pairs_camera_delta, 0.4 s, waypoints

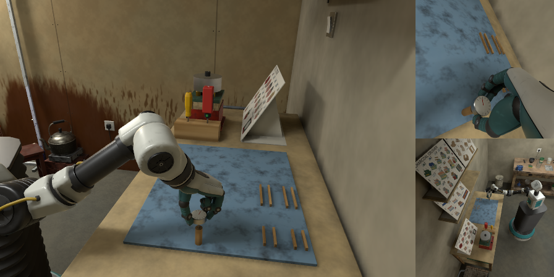R -20 171 649, -3 92 40, 79 -22 57, 30, tips 15 24 124, 24 69 125, 6 69 125, -10 40 62, -21 40 56. Base. Camera 505, 3 -92 -40

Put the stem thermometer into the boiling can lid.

position x=+3 y=-60 z=-23 rotation rx=+0.0 ry=+0.5 rz=+0.2 grip=-15 thumb thumb_x=+1 thumb_y=+9 thumb_z=-2 index index_x=-1 index_y=-6 index_z=-1 middle middle_x=+0 middle_y=-3 middle_z=-1 ring ring_x=+0 ring_y=+0 ring_z=-4 little little_x=+0 little_y=+1 little_z=-3 | base forward=+0 left=+0 turn_left=+0.0
